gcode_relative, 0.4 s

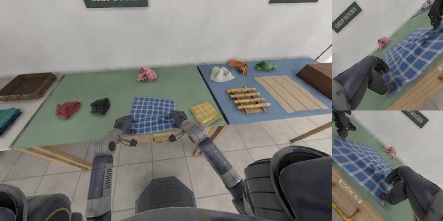R 468 -97 824, 37 12 -92, 88 28 39, 35, tips 16 23 124, 21 73 125, 4 72 125, -13 73 121, -28 75 109. L 463 160 825, 38 -8 -92, -90 21 -38, 36, tips 15 -22 124, 21 -72 125, 4 -73 125, -12 -73 121, -28 -75 110. Base. Camera 105 -9 1409, 61 -7 -79, -12 -99 0

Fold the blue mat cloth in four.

T1 G91 G1 X-14.4 Y-25.5 Z0.2 A0.4 B-0.4 C-0.8 S45.2
T1 M100 (thumb) -1.1 -1.2 0.6
T2 G91 G1 X-9.9 Y-24.6 Z-0.2 A-0.1 B-0.7 C1.7 S41.9
T2 M100 (thumb) 1.3 1.1 0.3
